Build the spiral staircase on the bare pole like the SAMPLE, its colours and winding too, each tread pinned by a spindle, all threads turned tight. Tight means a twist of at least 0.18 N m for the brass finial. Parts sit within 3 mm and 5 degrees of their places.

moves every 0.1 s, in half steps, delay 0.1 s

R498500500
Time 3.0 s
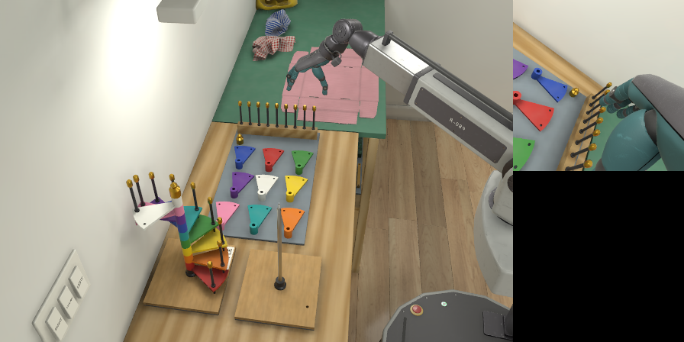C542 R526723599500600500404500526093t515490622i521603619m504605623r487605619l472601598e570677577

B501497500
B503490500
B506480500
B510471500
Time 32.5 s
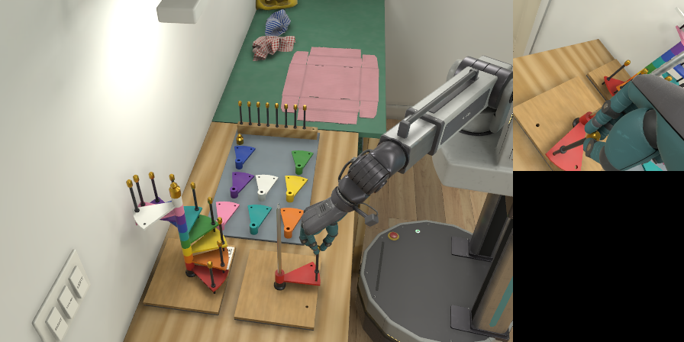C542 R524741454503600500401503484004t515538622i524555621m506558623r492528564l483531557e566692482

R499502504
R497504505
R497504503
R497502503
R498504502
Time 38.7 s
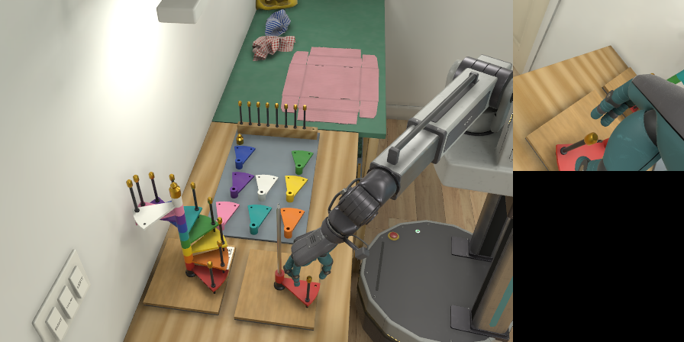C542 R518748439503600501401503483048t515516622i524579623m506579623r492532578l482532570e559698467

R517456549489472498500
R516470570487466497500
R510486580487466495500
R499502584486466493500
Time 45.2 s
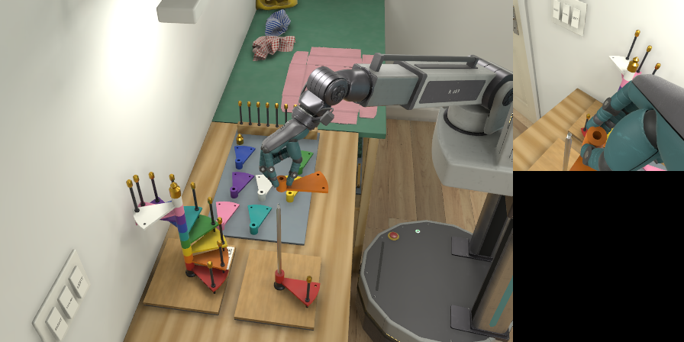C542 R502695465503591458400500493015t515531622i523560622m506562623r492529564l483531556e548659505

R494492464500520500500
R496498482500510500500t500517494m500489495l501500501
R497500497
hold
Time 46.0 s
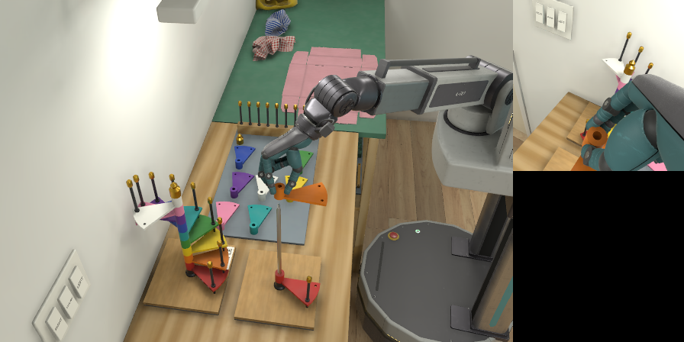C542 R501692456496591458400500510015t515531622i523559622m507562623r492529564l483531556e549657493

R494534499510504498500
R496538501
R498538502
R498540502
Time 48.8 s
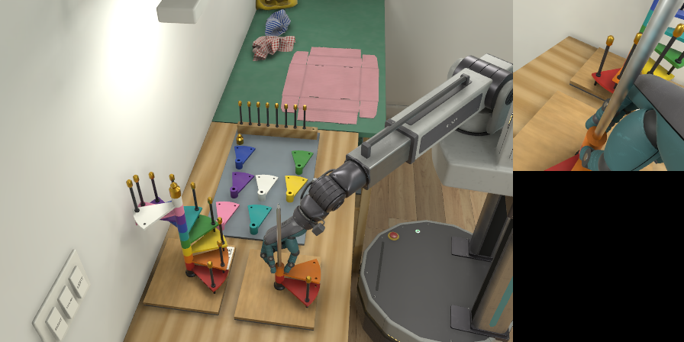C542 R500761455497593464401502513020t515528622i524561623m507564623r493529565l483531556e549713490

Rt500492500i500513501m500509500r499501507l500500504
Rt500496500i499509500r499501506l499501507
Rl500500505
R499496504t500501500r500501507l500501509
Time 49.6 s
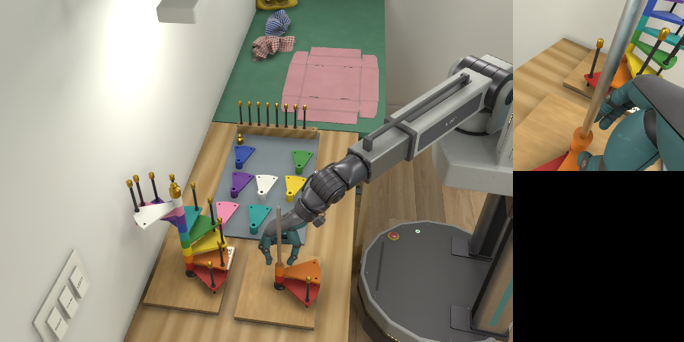C542 R501757461496593464401501515037t515522622i524573623m507573623r492531577l482531568e550711494

R510464590502534498500l500501502
R510468600503536497500
R509474605504534499500
R509478605506534499500
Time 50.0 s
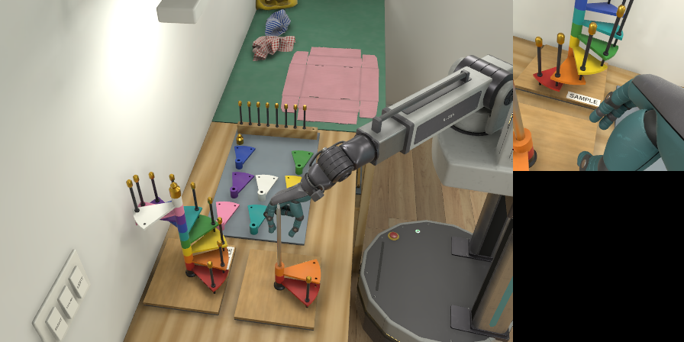C542 R503750480488594467408502539037t515522622i523573623m507573623r492531578l482532570e556704503

R508482607505534497500
R506484607505532495500
R506484607507532494500
R506484605507532494500
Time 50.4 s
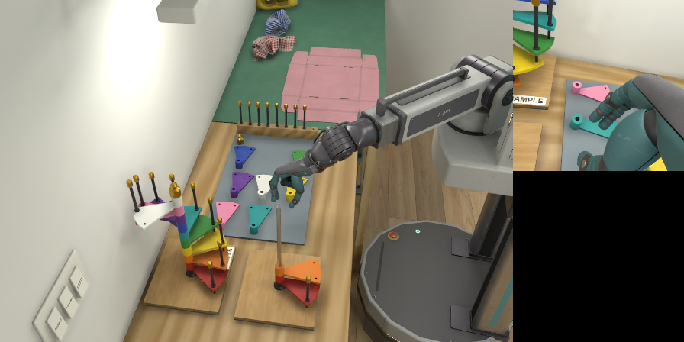C542 R505746503483595473420502560037t515522622i523573623m507573623r492531578l482532570e559700515

R506484605509532494500
R504484608508532492500
R504486608508532492500
R506486607506532492500
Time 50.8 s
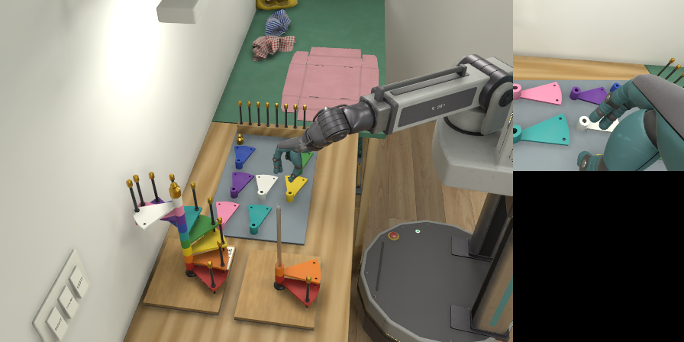C542 R506743523482597481434502575037t515522622i523573623m507573623r492531578l482532570e559696526

R508484607506530490500
R510484606506530490500
R512486606506532490500
R512488608506532490500
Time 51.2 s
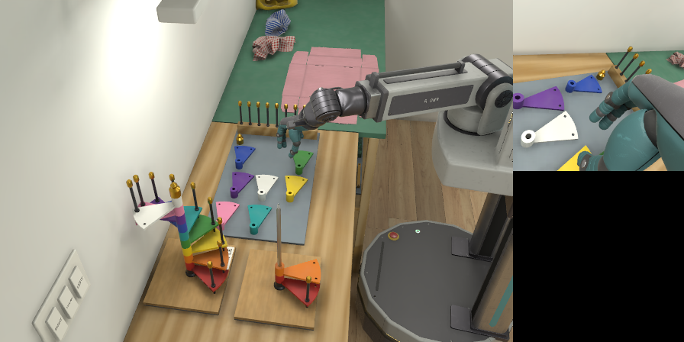C542 R509739546485598489453503588037t515522622i523573623m507573623r492531578l482532570e556693538

R514490608506530488500
R516492607504528489500
R520494606504528491500
R522496606504530491500
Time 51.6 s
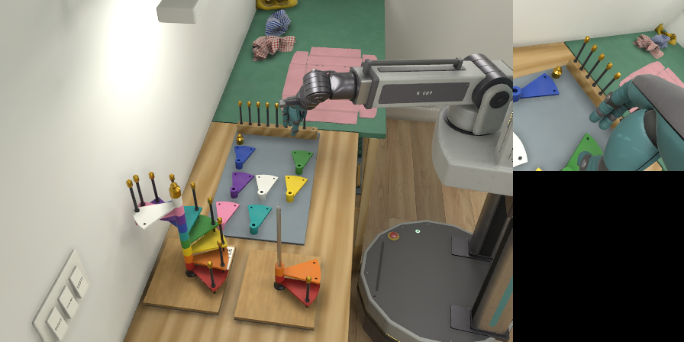C542 R512737569490599494473503596037t515522622i523573623m507573623r492531578l482532570e553690552

R524498607502530491500
R526502607502528491500
R530506606502530491500
R532512604501532494500
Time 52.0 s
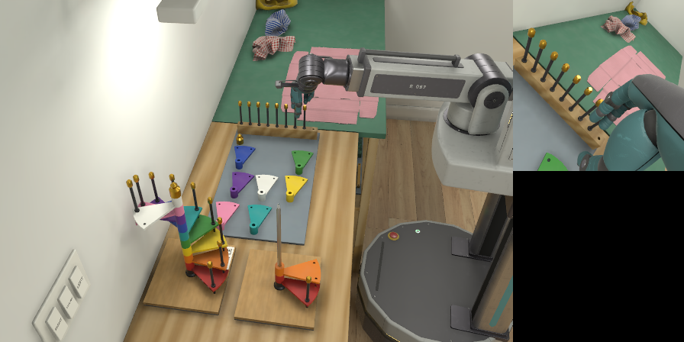C542 R518737591495600497495503600037t515522622i523573623m507573623r492531578l482532570e551689567

R530520594501532494500
R526526580501532496500
R516524554501528496500
R508518527502520498500
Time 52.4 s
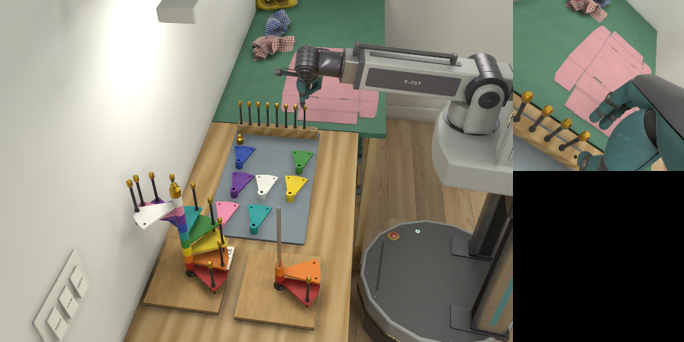C542 R525741612498600497521503598037t515522622i523573623m507573623r492531578l482532570e549692582

hold
hold
R498502502500500498500
R498502502
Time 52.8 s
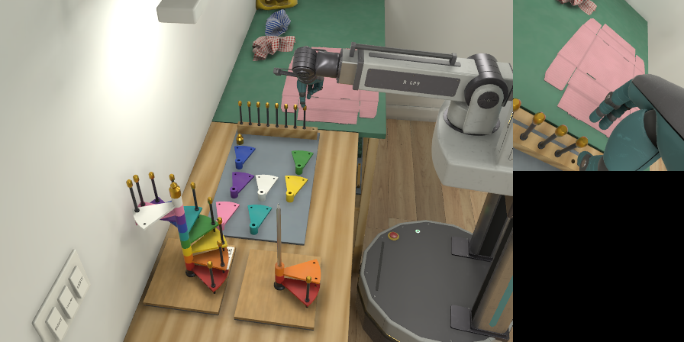C542 R526743614499600498527503596037t515522622i523573623m507573623r492531578l482532570e548694585

R498502500t500503500i500497500m499498500
R498514500t500506500i500493500m499495500
R500526502m500495500
R500528502t500505500i500493500m500495500
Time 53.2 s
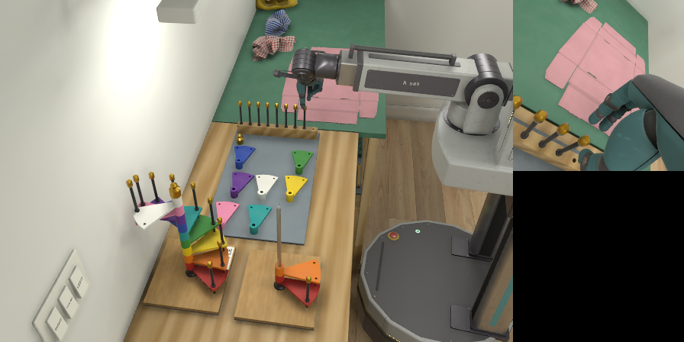C542 R526745614500600497527503596029t515526622i524569623m506570623r492531578l482532570e547695585

R498524502t500505500m500495500
R498518502t500501500i500498500m500499500
R498512502t500506498i500495499m500497499r500499498l500500499
Rt500502500i500499500m500498500r499500500l500500501
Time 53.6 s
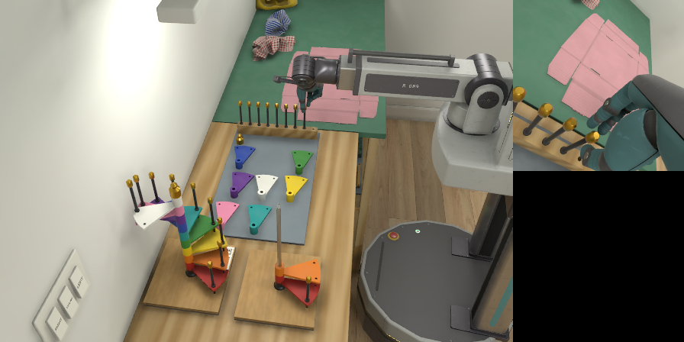C542 R526750614500600497527503596020t515530622i524564623m506566623r492531578l482532570e547699585

Rt500504499i500498500m500498500r500500499l500500501
Rt501508497i499496499m500496498r500499497l501500498
Rt500499500i500501500m500499500r500500499l500500501
Rt499498501i500499500r500500501
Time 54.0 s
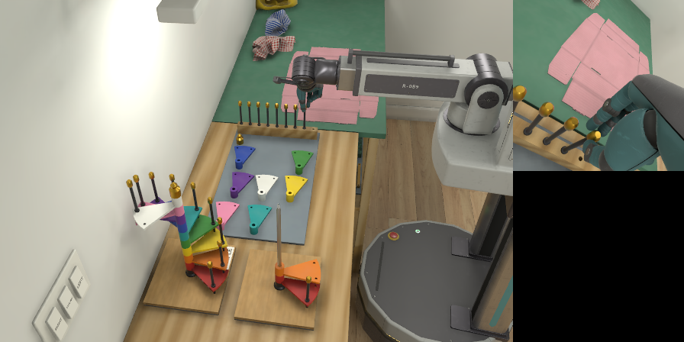C542 R526750614499600497527503596009t516537620i523560622m506562622r492531577l482532569e547700585

Rt499500502i501499500m500498501
Rm500496501
Rt500505500i500497499m500496500
Rt500505500i500495499m500495500
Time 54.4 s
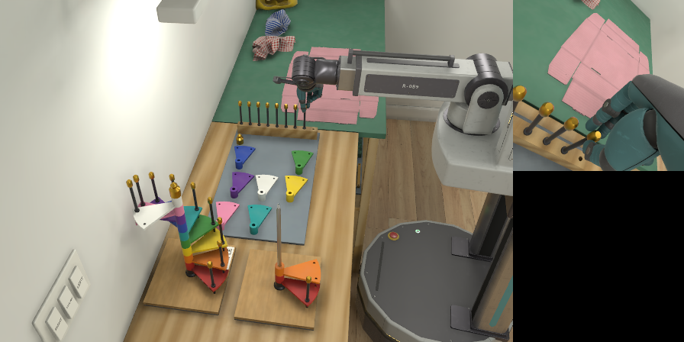C542 R526750614499600497527503596009t515536622i524559622m506560623r492531579l481532571e547700585

Rt500500499i500497499m500499500
Rt500504498i500504501m500498499r500500499
Rt501509497i499503501m500496498r500499497l501500498
Rt502514495i499499500m500494497r500499496l502499496
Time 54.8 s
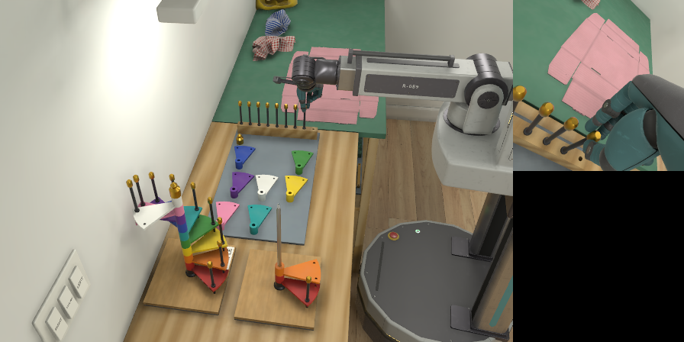C542 R526750614500600497527503596007t515537622i524559622m506559623r492531578l481532571e547700585

Rt501508497i499499500m500495498r500499496
Rt500505498r500499496l502500496
Rt499506498i499498500r500499496l502500496
Rr500499496l501499496
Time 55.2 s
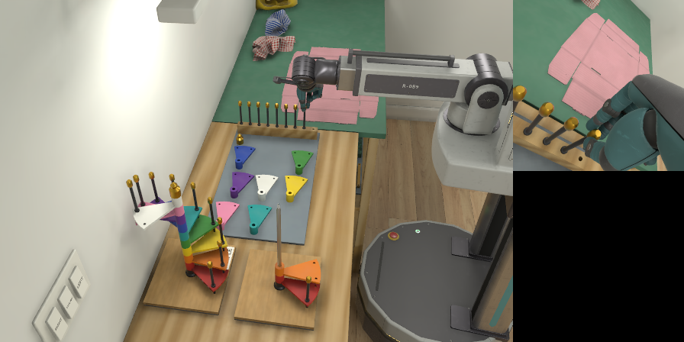C542 R526750614500600498527503596006t516538622i523560622m507559623r492530574l483531565e547700585

Rr500499496l501499496
Rr500499496l501499496
Rr500499496
Rr500499496l500500498
hold
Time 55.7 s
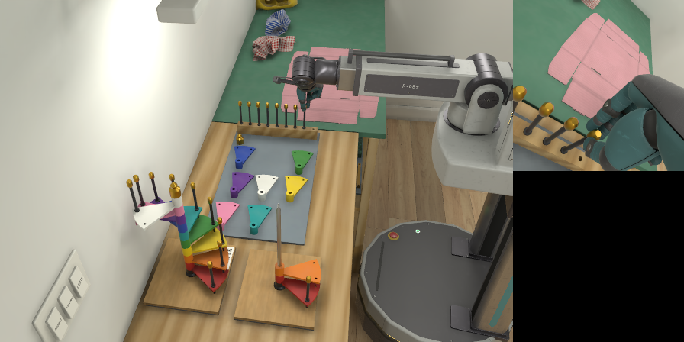C542 R526750614500600497527503596006t516538622i523560622m507559623r492528569l484530559e547700585

Rr500500497l500501499
R500498502
R500480502
R498462500i500499500r500500497l500501499
R497454497500496498500
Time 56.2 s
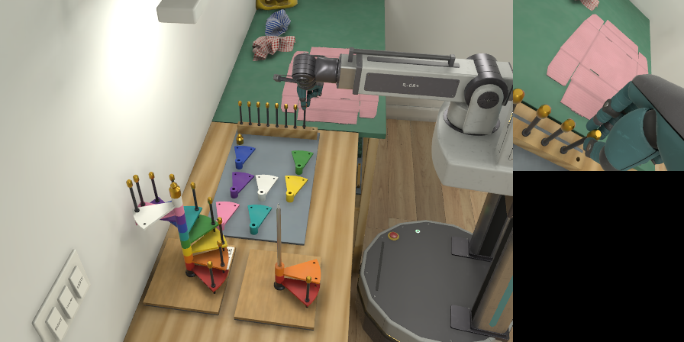C542 R526747614500600497527503596006t516538622i523560622m507559623r492528566l483531557e548698585

R497454486500490498500
R496458456500484498500
R495466425499478496500t498507497m499494497r500501498
R496474409499474496500
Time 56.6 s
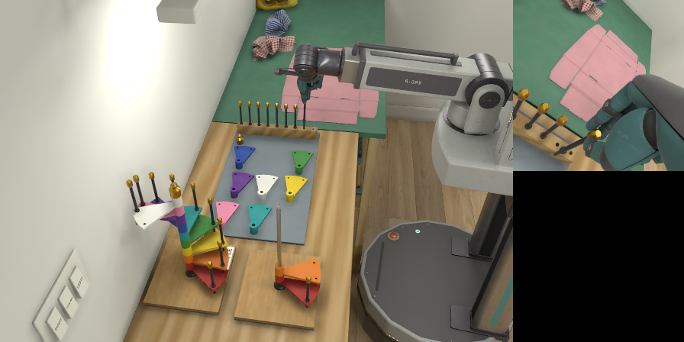C542 R526737607501600497518502598006t516538622i523560622m507559623r492528564l483531556e548690581

R494480403497476497500t499508497i500498500m499493497
R494482401498478498500t499509496i500497499m500493497
R496484400498478498500t500510496
R498486400498478498500i500496499m500492497
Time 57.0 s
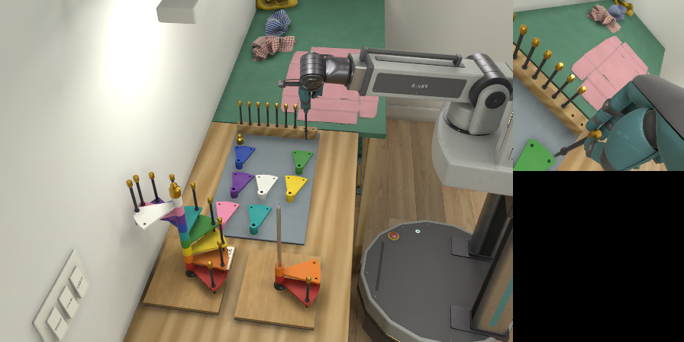C542 R525733586504600498500502600005t515539621i524559622m506558623r492529563l483531556e551686564

R496488400498476498500
R496490402500476498500
R498492400498478500500
R498492400498478500500
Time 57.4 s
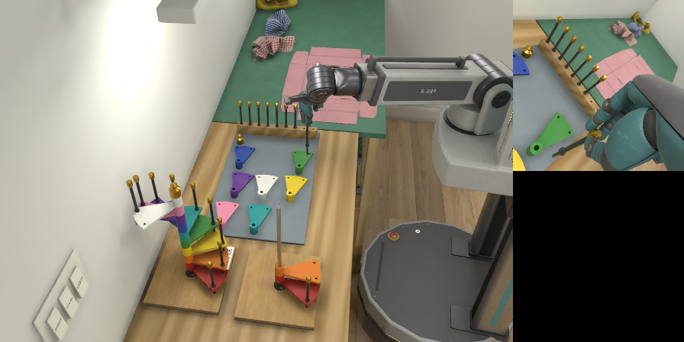C542 R525730564505600499483502599005t515539621i524559622m506558623r492529563l483531556e554684547

R498492400498476500500
R498494400498474500500
R498494402498474500500
R498494402498476500500
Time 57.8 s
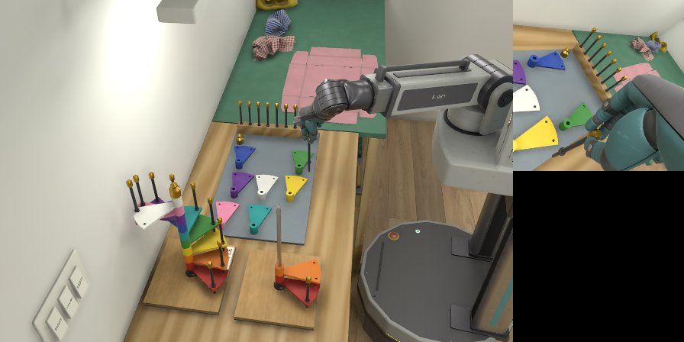C542 R525728541504600500466502594005t515539621i524559622m506558623r492529563l483531556e557683530

R500494400496476501500
R500494400496476501500
R500494400498476500500
R500494400498474500500
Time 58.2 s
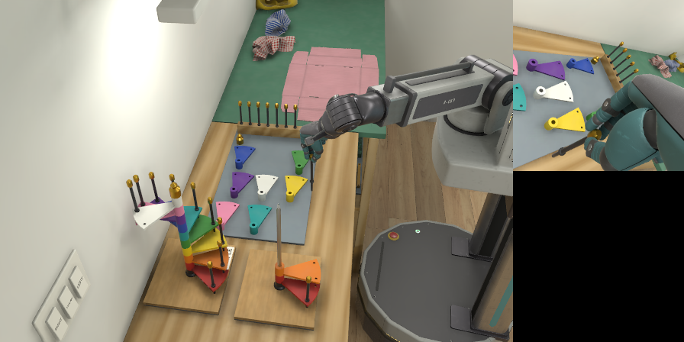C542 R525727519504600500449502586005t515539621i524559622m506558623r492529563l483531556e560681514

R500494402496474501500
R500492402496476501500
R500492400496476501500
R500494400498476500500
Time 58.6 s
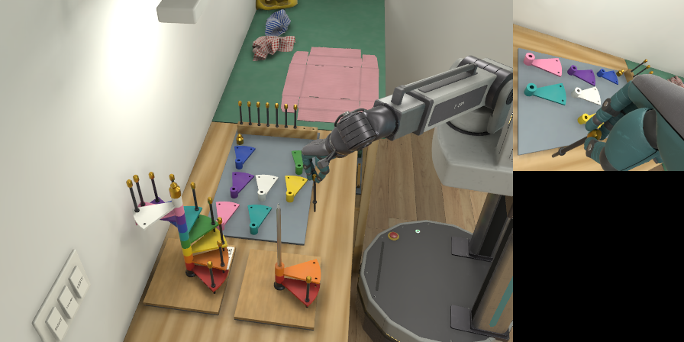C542 R525725497503600500434502575005t515539621i524559622m506558623r492529563l483531556e563680498

R500494402498476500500
R500494402496476501500
R500496402496476501500i499497499m500491496
R500500400498476500500
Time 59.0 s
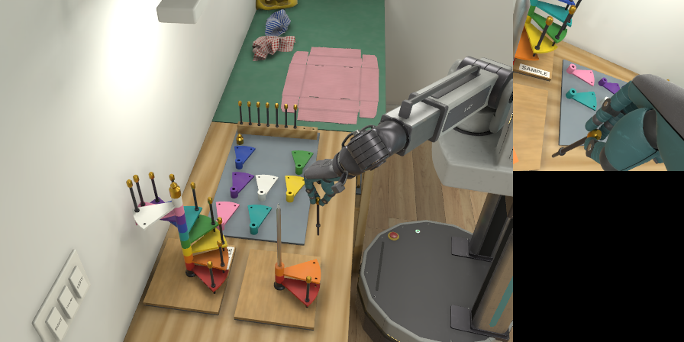C542 R526724478503600500423502564005t515539621i524559622m506558623r492529563l483531556e565678482

R498504402498474500500
R495512407496472501500
R494522419498472500500
R493530450498476500500
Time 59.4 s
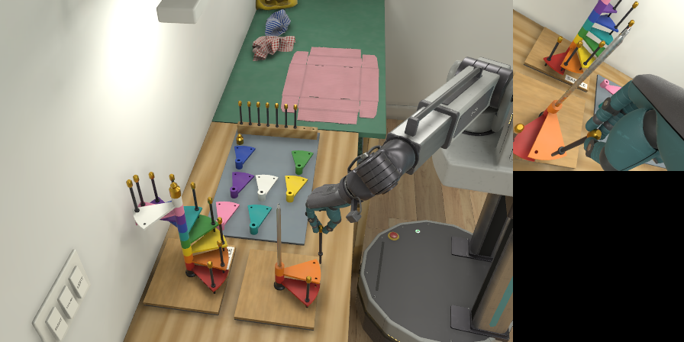C542 R526726454503600500411502546005t515539621i524559622m507558623r492529563l483531556e566679467

R493530479498482500500
R495520497498490500500
Rt499507498i499498500m499492496
Rt499506499i499499500m499493497
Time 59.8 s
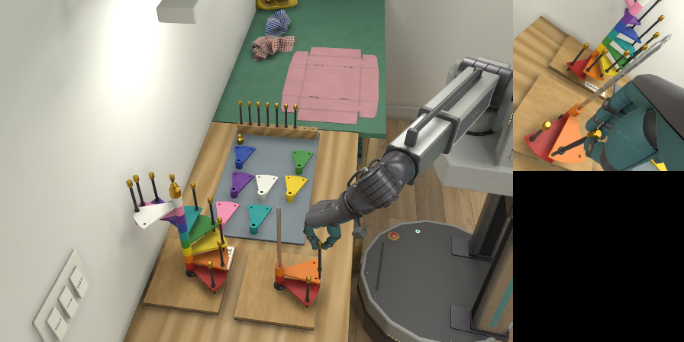C542 R525731448502600500407502536005t515539621i524559622m507558623r492529563l483531556e566683463

Rt499506498
R499500504
R495506507
R492510510
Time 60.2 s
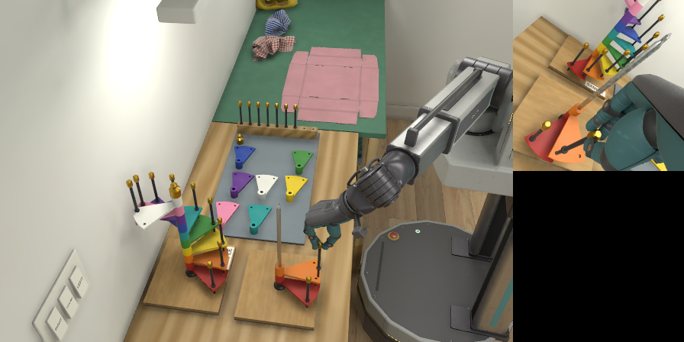C542 R525731449502600499407502536005t515538622i523559622m506558623r492529563l483531556e566684463

R490512510
R492510510
R495506507
hold
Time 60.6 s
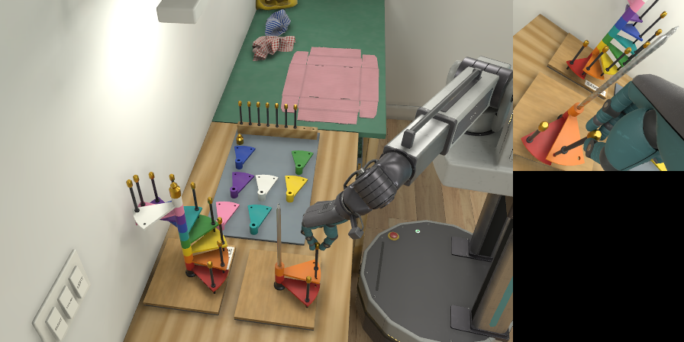C542 R524734450502600499407502535005t515538622i523559622m506558623r492529563l483531556e565686465

hold
hold
R500500502
R502500500
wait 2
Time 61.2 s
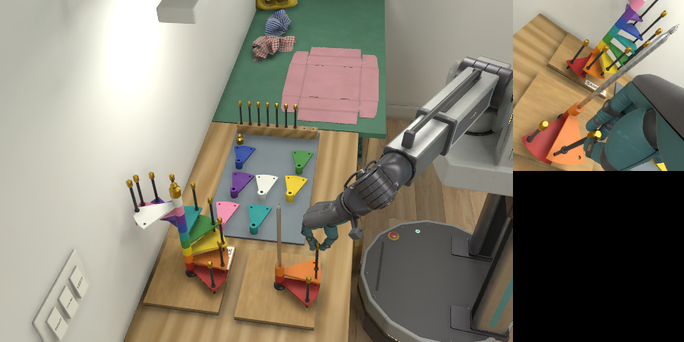C542 R524734450502600499407502536005t515538622i523559622m506558623r492529563l483531556e565686465

R498498502
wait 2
R498502502
R497506505
R497508505
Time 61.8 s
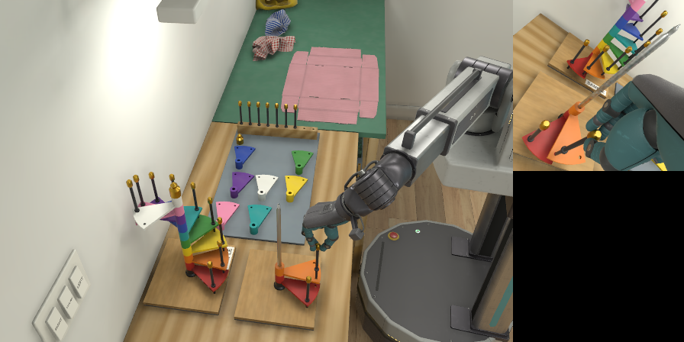C542 R524734450502600499407502536005t515538622i523559622m506558623r492529563l483531556e565686465

R498506502
hold
hold
hold
R498506502
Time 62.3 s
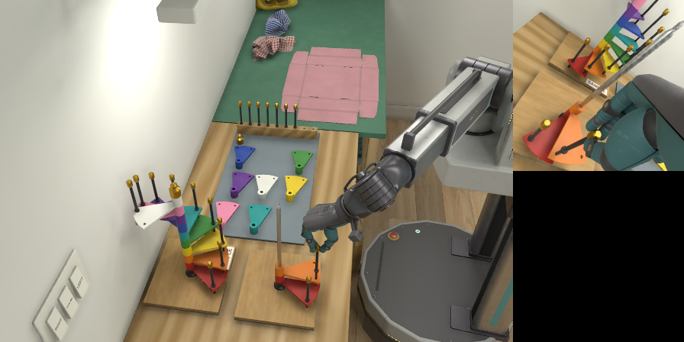C542 R524736450502600499407502536005t515538622i523559622m506558623r492529563l483531556e565687465

R498514500
R498516500
R498516500
R498514502
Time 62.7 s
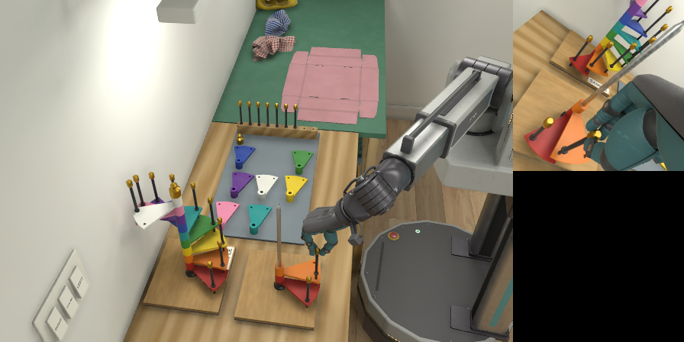C542 R524738450502600499407502536005t515538622i523559622m506558623r492529563l483531556e565689464

R498512502
R498508502
hold
hold
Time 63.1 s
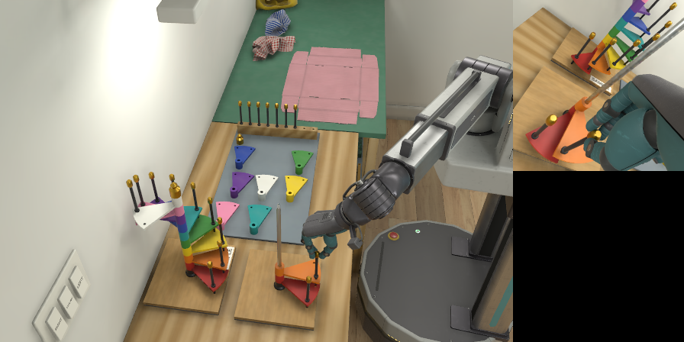C542 R524741450502600499407502536005t515538622i523559622m506558623r492529563l483531556e565692464

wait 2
R500500500
R500504500
R500506502
R498506502
R498504502
